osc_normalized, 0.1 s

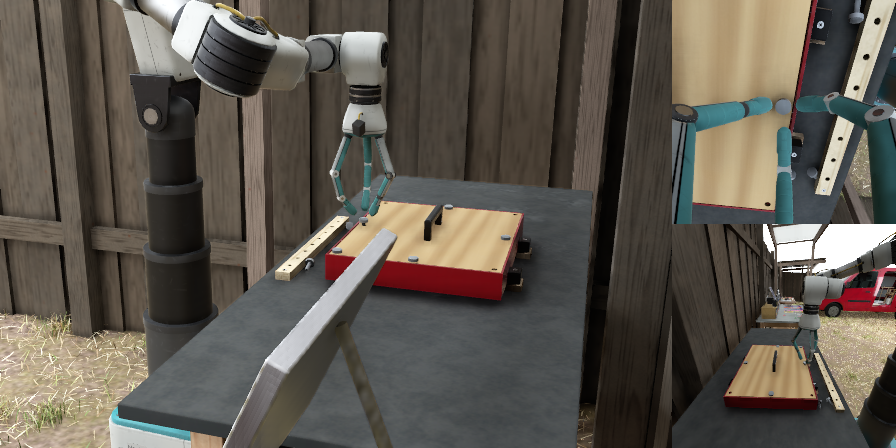R 423 -8 94, 0 0 -100, -94 33 0, 28, tips 0 -20 200, 18 10 200, -18 10 199. Base. Camera 883 -1418 521, -33 90 -30, 94 34 0

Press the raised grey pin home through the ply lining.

[0.001, 0.005, -0.006, 0.000, 0.000, 0.000, 0.92, 0.000, 0.024, 0.000, -0.024, -0.015, 0.000, 0.022, -0.014, 0.000, 0.000, 0.000, 0.000]
